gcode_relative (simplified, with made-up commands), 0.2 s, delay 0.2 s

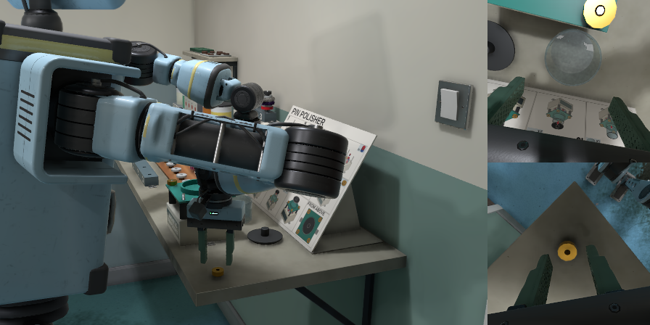R 283 -178 42, 0 0 -100, -71 71 0, 42. L 530 50 117, 1 0 -100, 27 96 0, 103. Base. Camera -271 -1024 529, 57 78 -27, 81 -59 1

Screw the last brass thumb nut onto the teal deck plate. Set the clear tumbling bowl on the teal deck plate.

T2 G91 G1 X-5.2 Y0.7 Z-4.3
